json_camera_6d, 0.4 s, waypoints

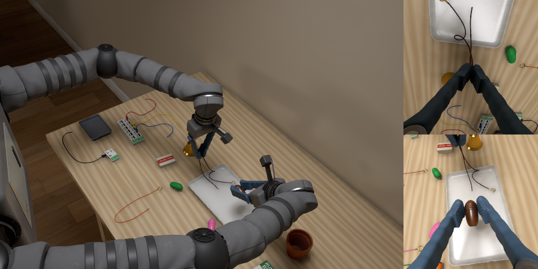R 115 162 1154, -48 3 88, 80 -39 45, 22. L -7 61 1258, -10 66 75, -81 38 -44, 0. Camera 1830, 5 -71 -70
{"right": {"position": [0.115, 0.162, 1.154], "rotation": [-0.356, -0.920, -0.163, 0.802, -0.390, 0.451], "gripper": 0.022}, "left": {"position": [-0.007, 0.061, 1.258], "rotation": [0.573, 0.651, -0.499, -0.814, 0.377, -0.442], "gripper": 0.000}}

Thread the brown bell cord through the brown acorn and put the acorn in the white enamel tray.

{"right": {"position": [0.106, 0.114, 1.119], "rotation": [-0.220, -0.904, -0.365, 0.812, -0.378, 0.446], "gripper": 0.001}, "left": {"position": [0.004, 0.006, 1.194], "rotation": [0.378, 0.550, -0.745, -0.923, 0.287, -0.257], "gripper": 0.000}}
